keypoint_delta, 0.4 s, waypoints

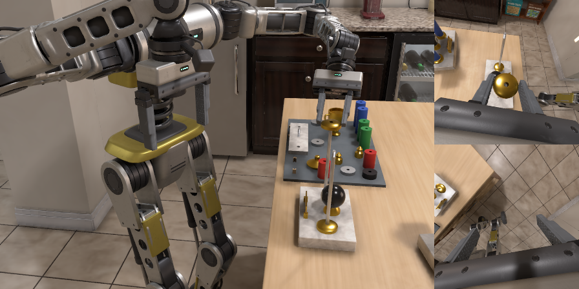R -73 302 676, 0 100 0, -65 0 -76, 110. L 258 424 981, -25 68 -69, -94 0 34, 46. Camera 668, -1 44 90, 100 3 0

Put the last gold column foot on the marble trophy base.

R500500500 L500627500509500497491500504
